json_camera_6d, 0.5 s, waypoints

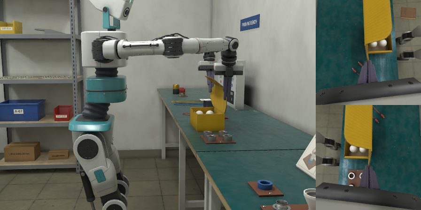R 327 -38 1641, 1 92 40, 100 1 -5, 2. L 305 -85 1951, 5 99 -11, -98 3 -17, 2. Base. Camera 393, 0 -99 -15
{"right": {"position": [0.327, -0.038, 1.641], "rotation": [0.046, -0.398, 0.916, 0.999, 0.006, -0.048], "gripper": 0.002}, "left": {"position": [0.305, -0.085, 1.951], "rotation": [0.167, -0.112, -0.980, -0.985, 0.028, -0.171], "gripper": 0.002}, "base": [0.000, 0.000, 0.000]}

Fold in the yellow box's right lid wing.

{"right": {"position": [0.302, -0.038, 1.646], "rotation": [0.389, -0.398, 0.831, 0.914, 0.051, -0.403], "gripper": 0.000}, "left": {"position": [0.280, -0.083, 1.941], "rotation": [0.502, -0.136, -0.854, -0.852, 0.093, -0.515], "gripper": 0.000}, "base": [0.000, 0.000, 0.000]}
